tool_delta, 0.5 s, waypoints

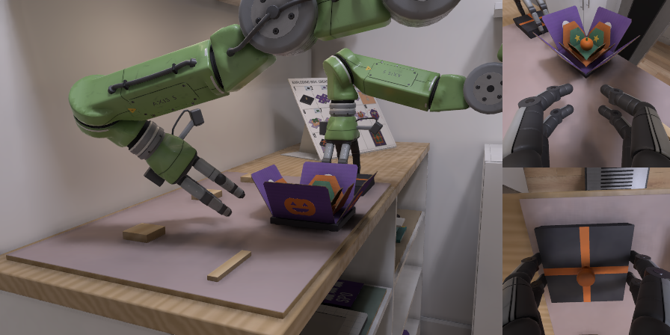R 207 234 1076, 0 100 0, -44 0 -90, 122, tips 19 -70 147, 18 68 146, -18 68 146, -18 -69 146. L -48 195 777, 73 64 25, 32 0 -95, 40, tips 18 28 146, 18 -28 146, -18 -28 146, -18 28 147. Base. Camera 1124, 0 18 98, 100 2 0

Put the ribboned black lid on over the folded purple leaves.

R499500481500500500480t500515504i500477504m500474505r500526504 L500500500500500500499t500500500i500500500m500500501r500500500 B500500500
